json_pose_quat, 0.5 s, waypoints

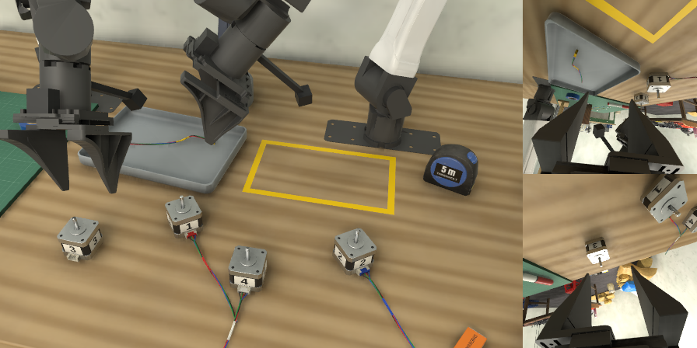R 381 -74 93, 57 11 -81, 1 99 14, 68. L 218 42 93, 21 -61 -76, 95 30 2, 68. Camera 797 250 509, -75 -17 -64, -22 97 0
{"right": {"position": [0.381, -0.074, 0.093], "rotation": [0.300, 0.023, 0.951, 0.064], "gripper": 0.068}, "left": {"position": [0.218, 0.042, 0.093], "rotation": [0.282, 0.557, 0.756, -0.196], "gripper": 0.068}}

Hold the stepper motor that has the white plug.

{"right": {"position": [0.366, -0.056, 0.126], "rotation": [0.178, 0.076, 0.955, 0.225]}, "left": {"position": [0.288, 0.085, 0.089], "rotation": [0.351, 0.306, 0.878, -0.109]}}
